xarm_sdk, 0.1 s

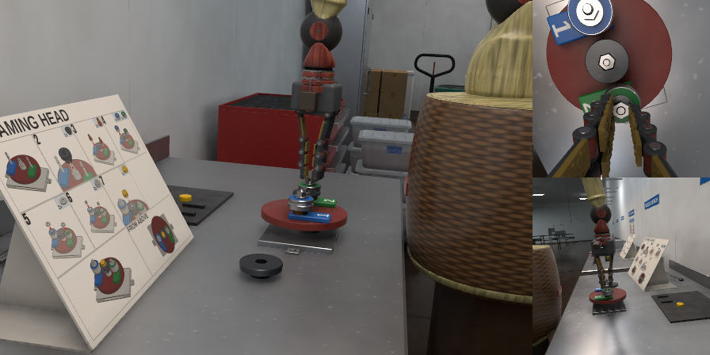R 395 4 120, 0 0 -100, 96 -27 0, 16. Camera 264 1150 373, 19 -95 -23, -98 -20 5
arm.set_servo_cartesian([394.7, 4.2, 119.8, 179.9, 0.0, 74.5])
arm.set_gripper_position(103)

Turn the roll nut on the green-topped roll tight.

arm.set_servo_cartesian([392.8, 5.4, 119.3, 179.9, 0.1, 51.0])
arm.set_gripper_position(43)
